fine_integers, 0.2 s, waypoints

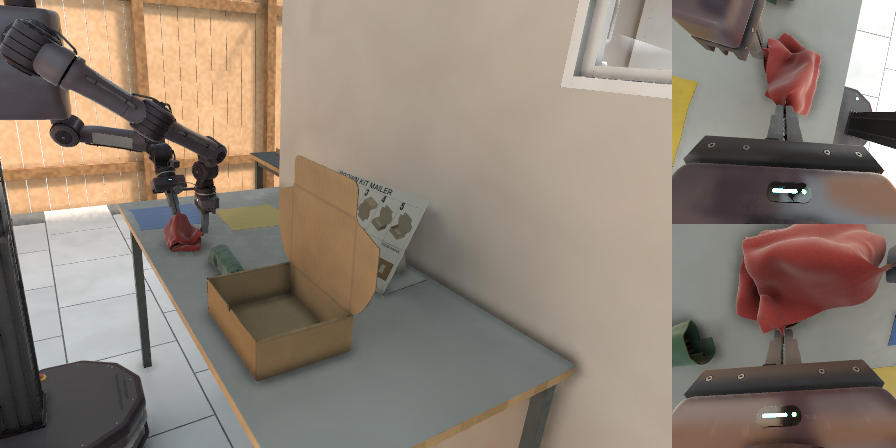R 497 -28 853, -4 2 -100, 2 100 2, 3. L 422 71 896, 11 -48 -87, -98 -20 -1, 2. Base. Camera 137 -1573 1461, 46 82 -34, 88 -47 6
49682,-2808,85284,-311,-31014,-297,278,42166,7089,89615,21424,-17534,5721,207,0,0,0

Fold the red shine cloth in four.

49348,-3277,86169,-2055,-30675,-578,532,42331,7211,90123,21305,-17753,5603,0,11,5,0
